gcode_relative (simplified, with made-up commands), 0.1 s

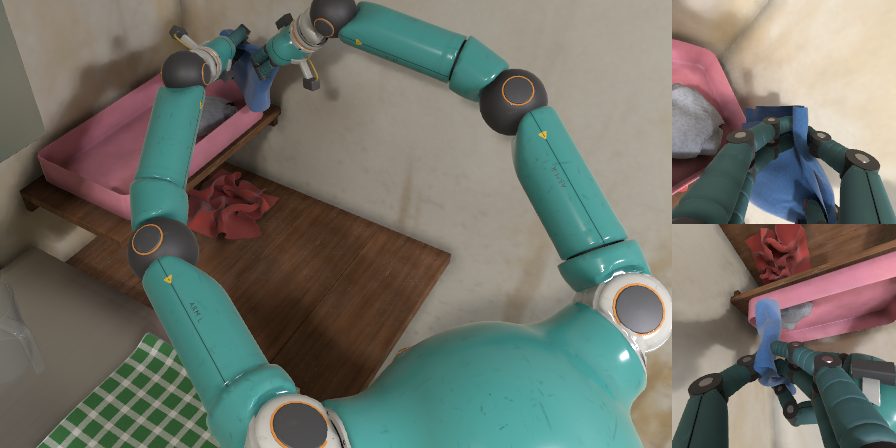R 732 11 1224, 67 28 -69, -33 94 7, 0, tips 0 -24 144, 12 -6 143, -12 -6 144. L 811 39 1228, 77 -55 -32, -14 -64 75, 2, tips 0 24 144, 12 5 144, -12 5 144. Base. Camera -292 354 1848, 66 -32 -68, -42 -91 2

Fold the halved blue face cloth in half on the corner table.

T1 G91 G1 X0.0 Y0.0 Z0.0 A0.0 B0.0 C0.0 S0.0
T2 G91 G1 X0.0 Y0.0 Z0.0 A0.0 B0.0 C0.0 S0.0
M100 (base) 16.4 -15.0 2.5
